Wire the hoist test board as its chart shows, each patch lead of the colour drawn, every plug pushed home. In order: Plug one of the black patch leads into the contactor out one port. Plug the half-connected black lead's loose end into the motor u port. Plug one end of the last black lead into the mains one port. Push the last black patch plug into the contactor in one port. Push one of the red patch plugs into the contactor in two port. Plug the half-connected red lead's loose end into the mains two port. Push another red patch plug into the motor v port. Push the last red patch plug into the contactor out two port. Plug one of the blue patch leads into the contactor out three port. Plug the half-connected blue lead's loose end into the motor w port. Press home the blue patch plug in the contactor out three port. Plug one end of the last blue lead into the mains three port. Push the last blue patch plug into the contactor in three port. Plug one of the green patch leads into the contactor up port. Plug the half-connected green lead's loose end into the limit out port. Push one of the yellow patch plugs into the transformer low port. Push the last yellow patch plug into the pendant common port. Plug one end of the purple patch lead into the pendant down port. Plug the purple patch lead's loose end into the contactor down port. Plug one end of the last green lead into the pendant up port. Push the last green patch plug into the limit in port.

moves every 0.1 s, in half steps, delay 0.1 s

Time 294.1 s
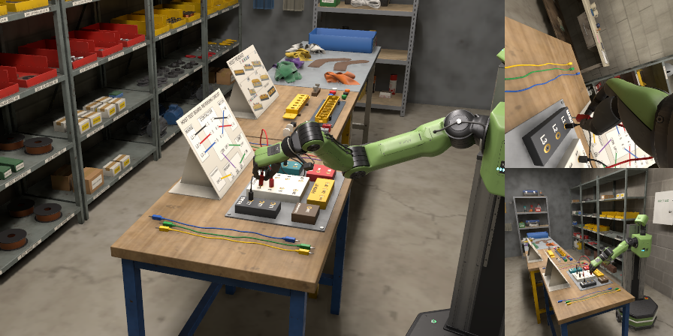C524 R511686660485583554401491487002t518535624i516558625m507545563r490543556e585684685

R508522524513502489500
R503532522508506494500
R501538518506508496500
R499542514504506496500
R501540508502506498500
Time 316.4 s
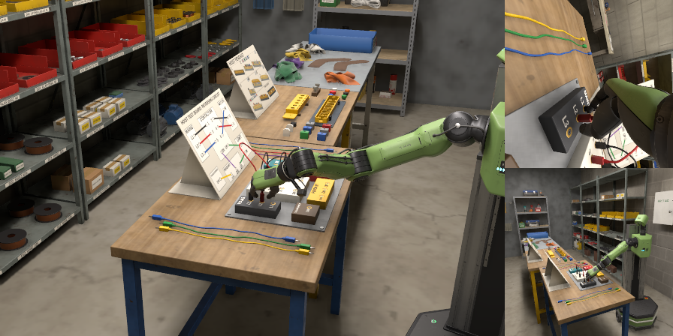C524 R512708669493580560400494497014t515526624i515567625m506544574r490540566e589690692

R502494494498500500500
R501490490
R501484486496500500500
R503478482494500500500
R503474478492500501500
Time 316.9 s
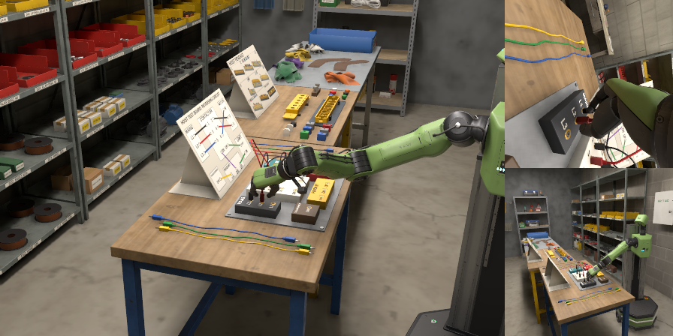C524 R512705666493582557400494497013t515527625i515567625m506543574r490540566e588690690

R502472476492498501500
R502468474492498501500
R504466474490498501500
R504466474490500501500
R504466472490498501500
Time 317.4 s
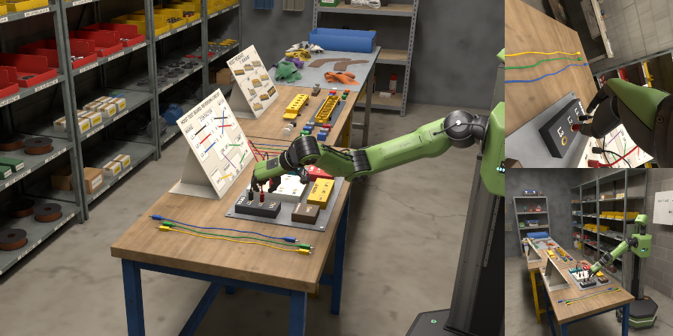C524 R513697659492586550400493497013t515527625i515567625m506543574r490540566e587688684

R504466472488498501500
R504466472488498501500
R504464472488498501500
R504466472488498501500
R502468472488498503500
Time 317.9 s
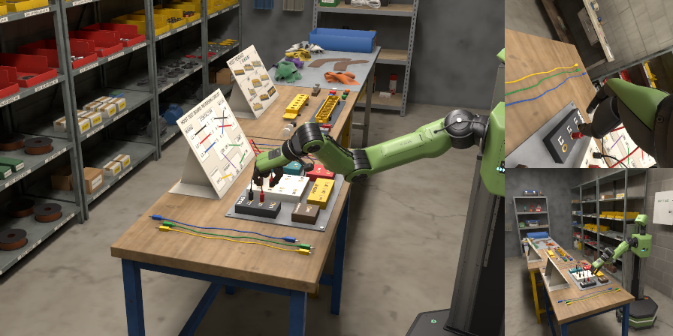C524 R514688651491591541400492496013t515527625i515567625m506543574r490540566e585685678

R502474470488496505500
R502484466488496507500
R500498464491494509500
R498512462491492513500
R499524460491492515500
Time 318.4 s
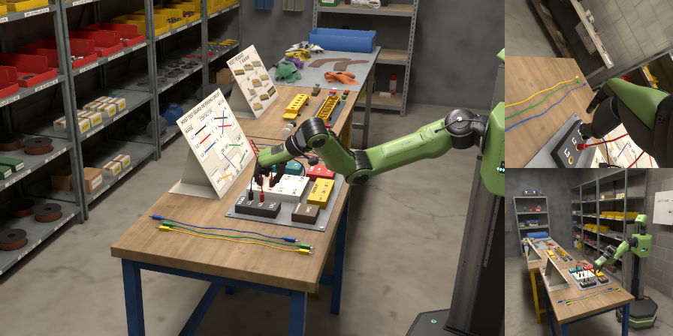C524 R513685642482593531402484492013t515527625i515567625m506543574r490540566e585686675

R502532462491492515500
R502532466493492512500
R502528474495492508500
R503522482496494506500
R501512490
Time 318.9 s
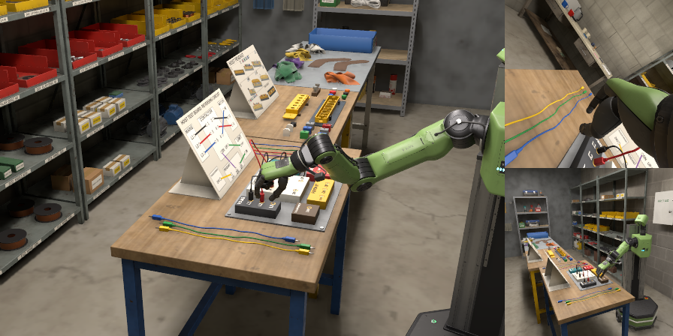C524 R513693634472593525404474487013t515527625i515567625m506543574r490540566e589692677

hold
R500500498
hold
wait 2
B500500503
B500500513
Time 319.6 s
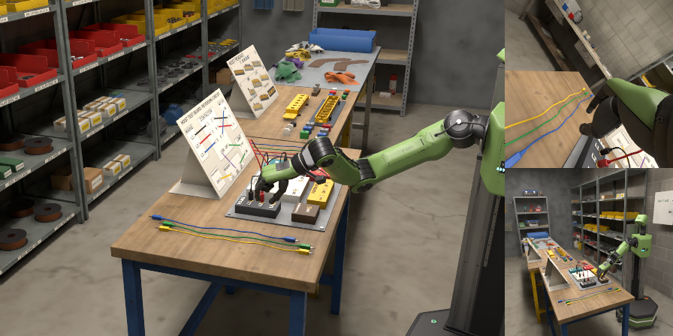C524 R513693634471593524404474487013t515527625i515567625m506543574r490540566e589693676

B500500529
R502500496 B500500544
B500500556
R502500496500500500500 B500500565
R502498498 B500500572
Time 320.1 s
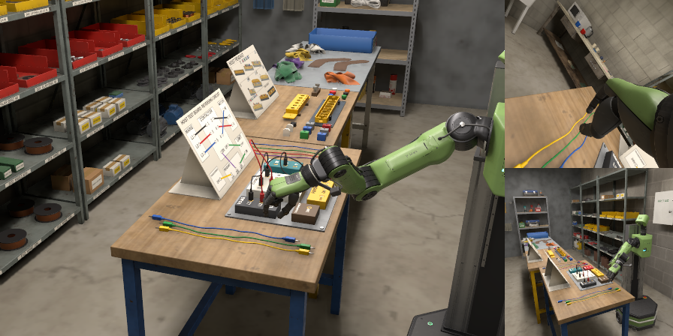C524 R522693602468593518408474471013t515527625i515567625m506543574r490540566e589693656

B500500575
B500500575
B500500572
B500500565
B500500555
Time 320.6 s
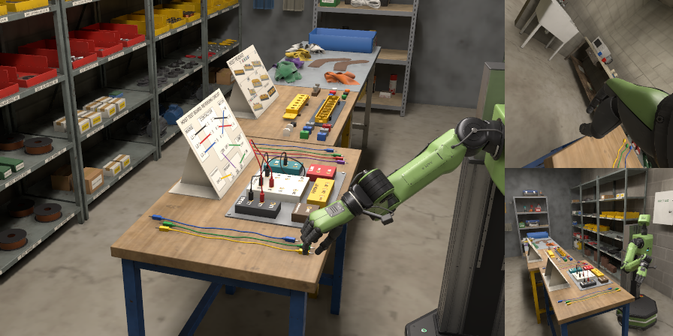C524 R547693555464593509419474448013t515527625i515567625m506543574r490540566e597693625

B500500543
R499500502 B500500529
B500500514
R496500503 B497500503
B491500499
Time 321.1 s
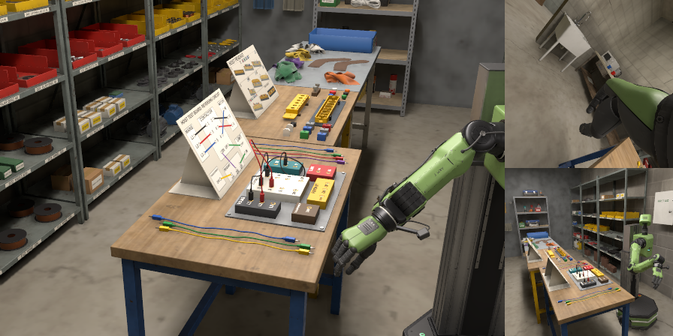C524 R558693541463593506424474441013t515527625i515567625m506543574r490540566e602693616

B482500499
B474500499
B466500499
B459500500
B452500500
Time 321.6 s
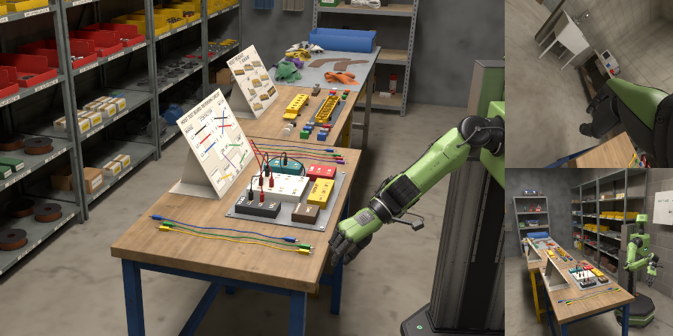C524 R558693556463593507424474441013t515527625i515567625m506543574r490540566e602693631

B446500500
B440500500
B436500500
B433500500
B429500499
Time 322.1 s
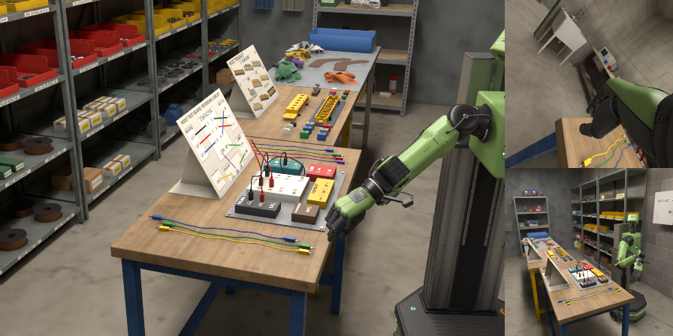C524 R559693588463593506424474441013t515527625i515567625m506543574r490540566e603693662

B427500499
B426500499
B426500500
B427500500
B429500500
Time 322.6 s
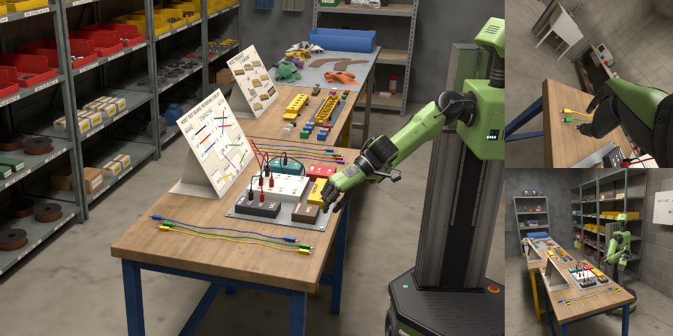C524 R560693626463593506424474441013t515527625i515567625m506543574r490540566e604693701

B431500500
B435500500
B439500500
B444500500
B450500500
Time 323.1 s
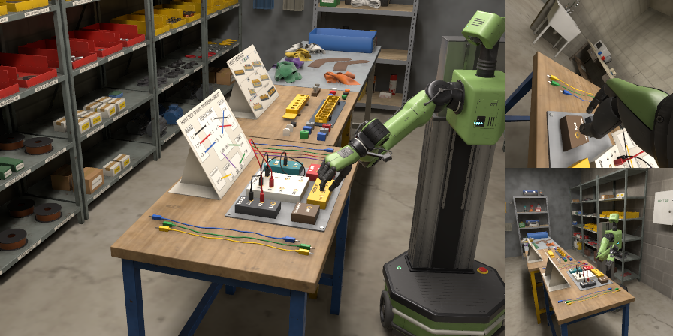C524 R561693660463593506424474441013t515527625i515567625m506543574r490540566e605693734

B457500499
R501500498500500500500 B465500499
B472500500
B480500500
B488500500
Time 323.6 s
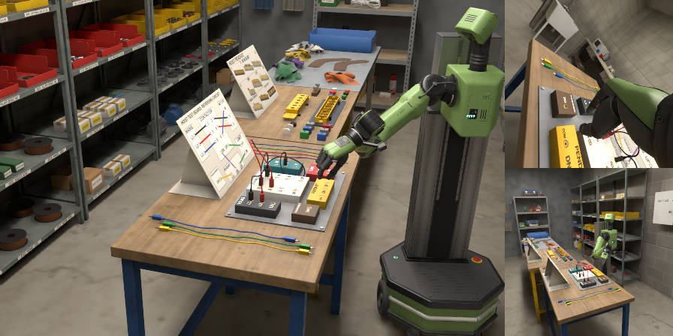C524 R561693678463593506424473441013t515527625i515567625m506543574r490540566e606693752

hold
hold
hold
hold
hold
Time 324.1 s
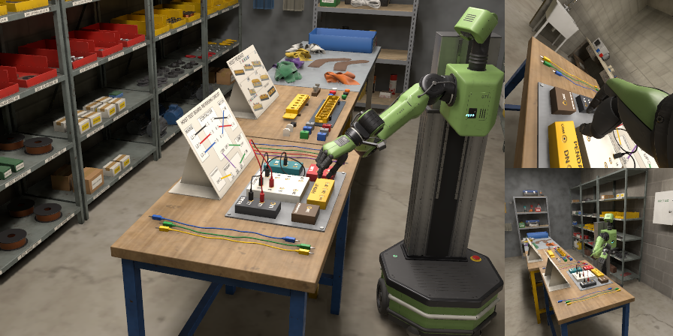C524 R561693679463593506423474441013t515527625i515567625m506543574r490540566e606693753

R500498500
R501492498e500492500
R500482500e500482500
R502468501e500470500
R502458501e500462500
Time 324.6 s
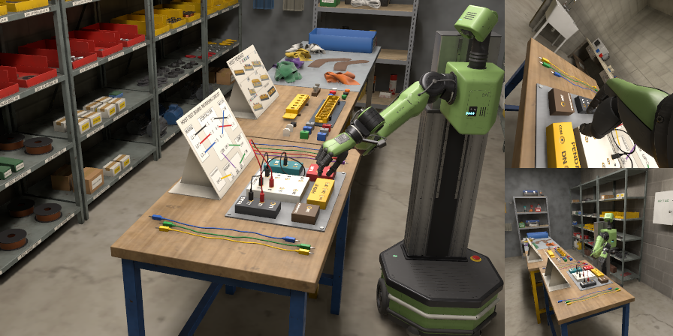C524 R561689679463593506423474441013t515527625i515567625m506543574r490540566e606689753

R500448500e499454497
R500450500e499454497
R500454500e501456498
R500456500e500458500
R500460500e500460500
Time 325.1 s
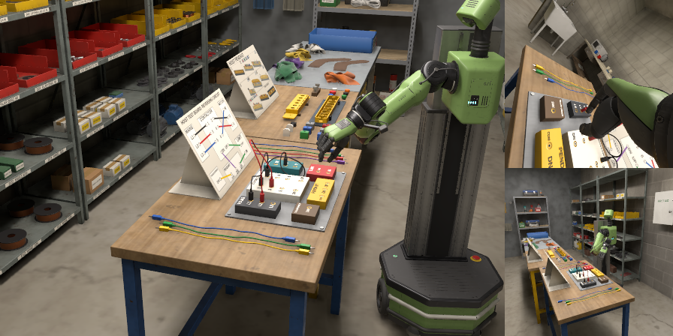C524 R561677679463593506423474441013t515527625i515567625m506543574r490540566e606677752

R502462501e499462502
R502460501e500460500
R500460500e500458500
R500458500e500458500
R500458500e500458500
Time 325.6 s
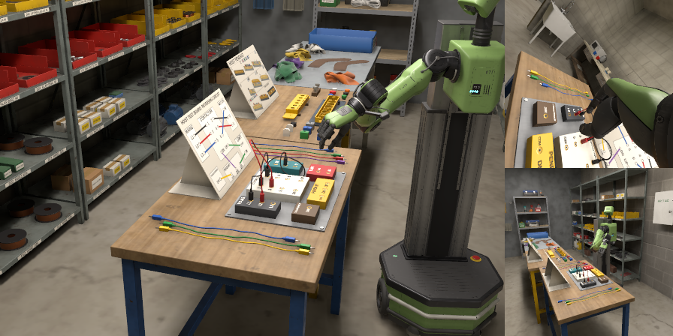C524 R561666679463593506423474441013t515527625i515567625m506543574r490540566e606667753

R501456498e500458500
R500458500e500458500
R502460501e500460500
R502462501e499460502
R500458500e500458500
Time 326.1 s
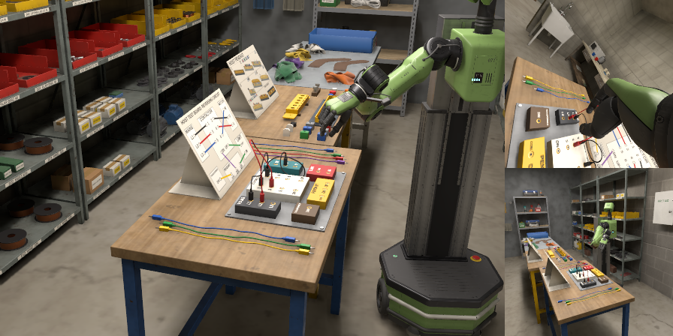C524 R561655679463593506423474441013t515527625i515567625m506543574r490540566e606656753

R500458500e500458500
R500460500e500460500
R500466500e501462503
R500478500e500470504
R502490501
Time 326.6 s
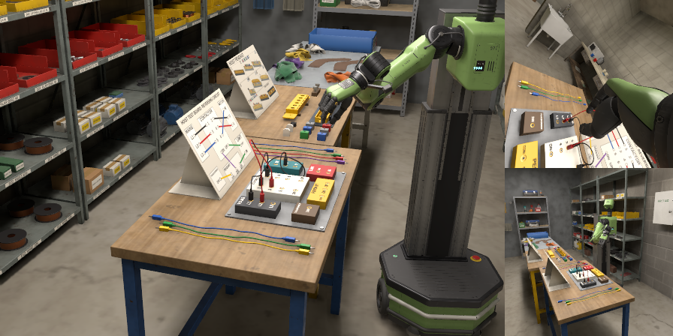C524 R561646679463593506423473441013t515527625i515567625m506543574r490540566e606646753

hold
hold
hold
R500498500
R500500500
R501516498496500505500
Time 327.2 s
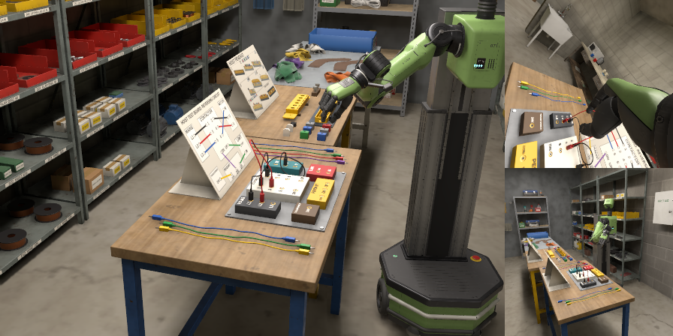C524 R561646679463593506423474441013t515527625i515567625m506543574r490540566e606646753

R503538499490498506500
R507558499484494510500
R509570500480490510500
R515580501476486508500
R520584501476480504500
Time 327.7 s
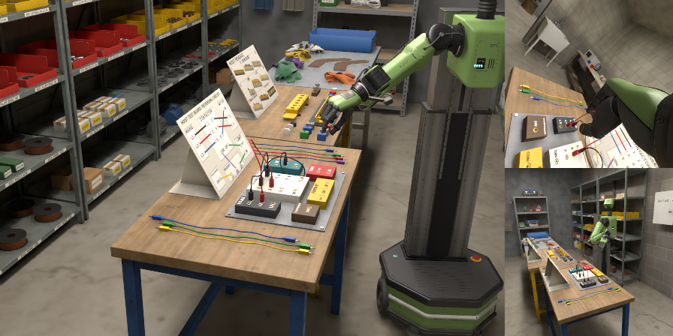C524 R562659678457590493429461442013t515527625i515567625m506543574r490540566e603652768

R525582503478476500500
R527576504479472497500t500501500
R528570507481470493500i500499500
R527568509485470490500i499500500
R528564511488470488500i500499500
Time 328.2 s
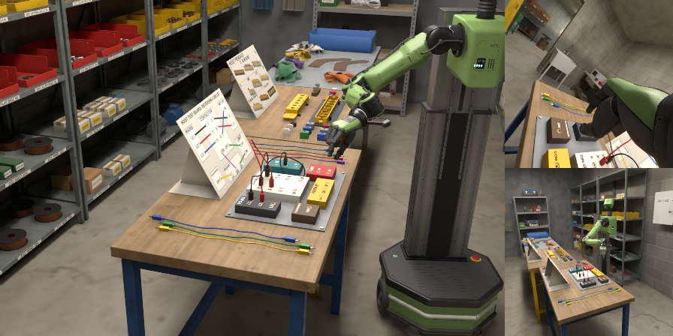C524 R569679679463587466442450435012t515528625i515567625m506543574r490540566e599651787

R528558516491468487500t500501500
R528552520493468488500i500499500
R523548525494468486500
R520542528494468484500
R519536529497468483500
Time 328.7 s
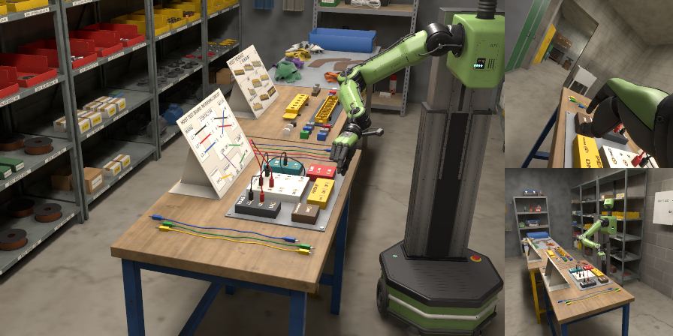C524 R576693683485587453457451424011t515529625i515566625m506543574r490540566e595645797

R517530533499468484500i500499500
R513526537499468484500
R510522543502468483500
R508518546502468483500t500501500
R509514551504470482500i500499500
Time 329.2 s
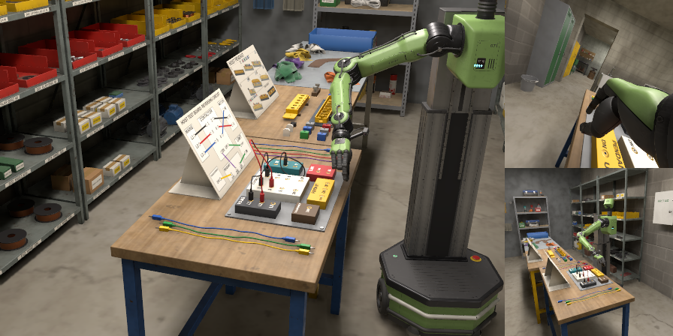C524 R581700692512587452473456414011t515529625i515565625m506543574r490540566e592636800

R508512557505472480500
R507510563509472478500
R504508569509474478500
R502506572511476477500i500499500
R500502578514478476500t500501500
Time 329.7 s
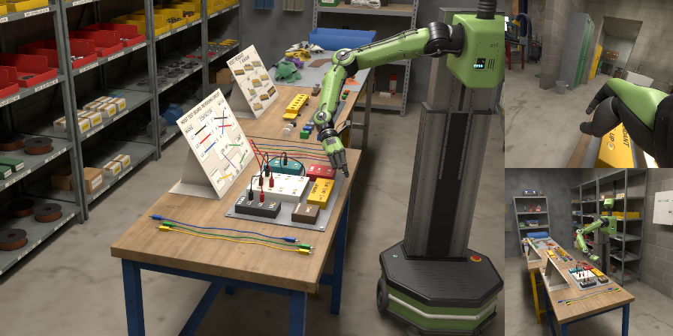C524 R583703709539584463488465407009t516530625i515565625m506543574r490540566e590629802

R497500583516480477500
R494498586517482475500i500499500
R489496590517486475500
R487494596519490474500
R483494599521494475500
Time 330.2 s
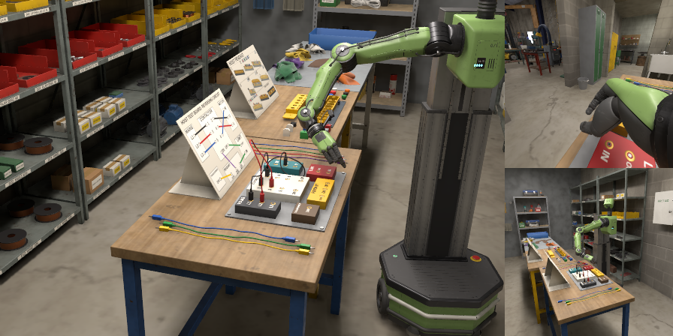C524 R582703732561577482496480402008t516530625i516564626m506543574r490540566e589625803

R480492599522498477500
R475494601524502478500
R472494602525506481500
R471496604524510483500
R476496604520512485500
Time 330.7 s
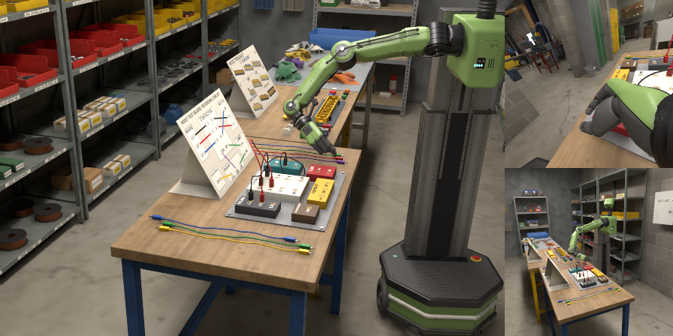C524 R576701759575566495493501400008t516531625i516563626m506543574r490540566e589625807

R481498602517512488500
R487502596512514490500
R494512581504512495500
R503522566496510500500
R509528540491508505500
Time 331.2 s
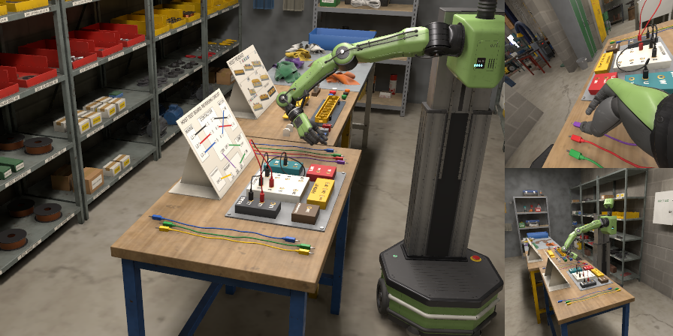C524 R572702783579560492481512403008t516531625i516563626m506543574r490540566e593630816

R510530520489506508500
R510524507489504508500
R509518500492502507500
R507510499496502505500
hold
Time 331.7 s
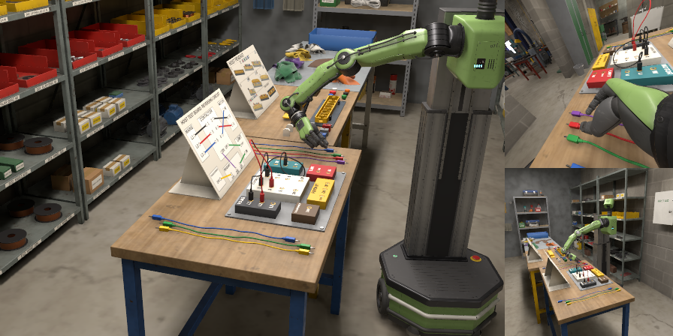C524 R574709787576563484477503403008t516531625i516563626m506543574r490540566e596634820

hold
hold
hold
hold
R504502497
R508504497499500497500
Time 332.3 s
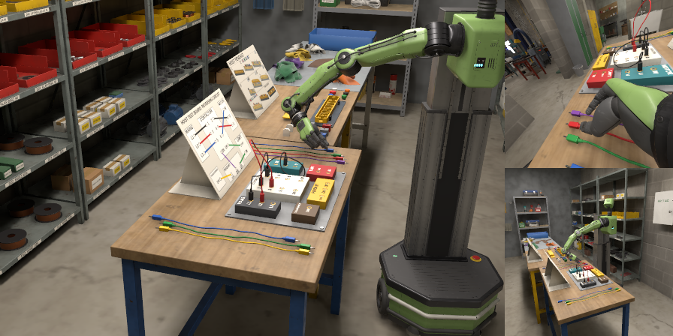C524 R575709787575563483477502403008t516531625i516563626m506543574r490540566e596634820

R511506496
R511508496497500496500
R511508496
R512508497499502497500
R515508496499502497500
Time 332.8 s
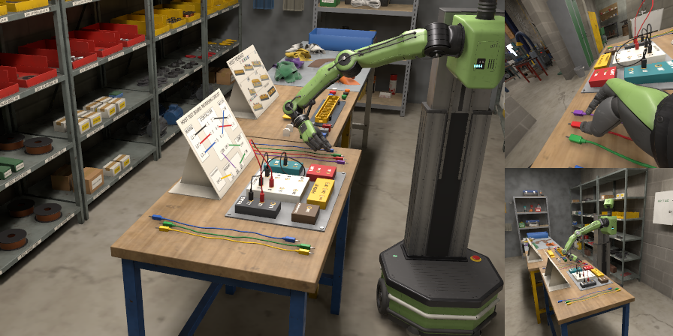C524 R577711786577561482476501403008t516531625i516563626m506543574r490540566e597636821

R517508497
R515510496499500497500
R513510495499502497500
R514510494
R516510494498500499500
